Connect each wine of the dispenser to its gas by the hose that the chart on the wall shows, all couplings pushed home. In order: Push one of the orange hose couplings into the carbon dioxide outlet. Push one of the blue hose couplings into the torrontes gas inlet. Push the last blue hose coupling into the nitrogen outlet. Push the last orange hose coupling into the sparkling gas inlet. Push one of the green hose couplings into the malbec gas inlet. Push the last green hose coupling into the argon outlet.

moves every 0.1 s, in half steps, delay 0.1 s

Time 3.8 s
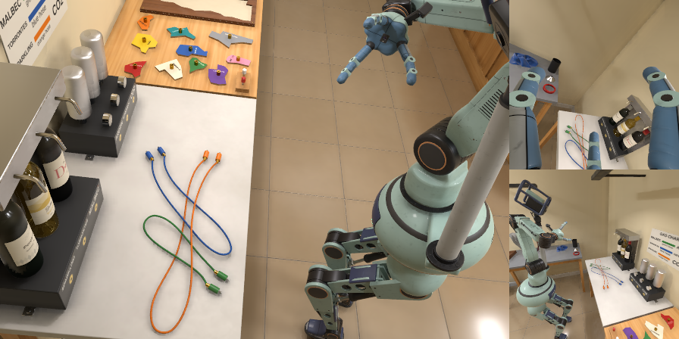C548 R572629438458507410410489542142t500418647i571541647m429541647e650602428

hold
B505501500
B516505500
B531510500
B544513500
B550514500
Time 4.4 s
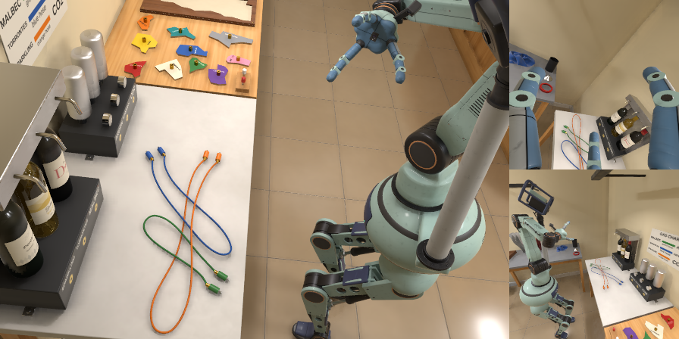C548 R563629439457507410410488542142t500418647i571541647m429541647e643602428

B549514500
B542513500
B529509500
B514504500
hold
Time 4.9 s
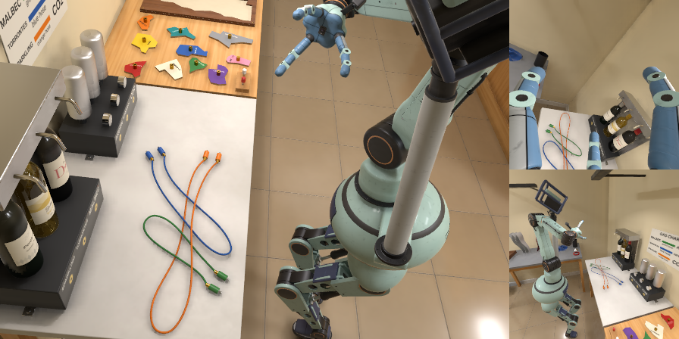C548 R537629440458507410410489541142t500418647i571541647m429541647e617602430

hold
hold
hold
hold
hold
